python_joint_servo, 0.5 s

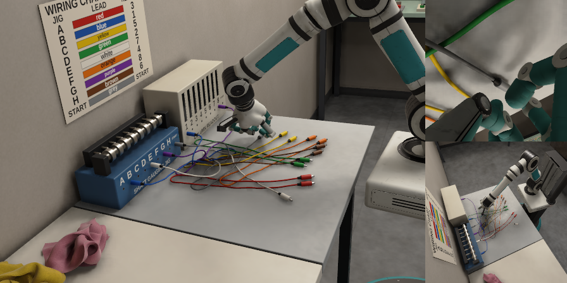R joints -16 23 106 -33 63 123, 558 15 27, 1 -50 -87, 2 -87 50, 35, tips 0 28 100, 26 -8 108, 15 20 147, -14 20 146, -26 -9 108. Torso joints 544. Camera -70 1227 666, 50 -75 -43, -85 -52 -8
arm.servo_j([-0.275, 0.405, 1.847, -0.570, 1.105, 2.145])
arm.gripper.move(0.035)
arm.move_thumb(0.000, 0.028, 0.100)
arm.move_index(0.026, -0.008, 0.108)
arm.move_middle(0.015, 0.020, 0.147)
arm.move_ring(-0.014, 0.020, 0.146)
arm.move_little(-0.026, -0.009, 0.108)
torso.move(0.544)

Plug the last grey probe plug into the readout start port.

arm.servo_j([-0.277, 0.436, 1.854, -0.580, 1.074, 2.168])
arm.move_middle(0.015, 0.020, 0.146)
arm.move_ring(-0.015, 0.020, 0.147)
arm.move_little(-0.026, -0.009, 0.109)
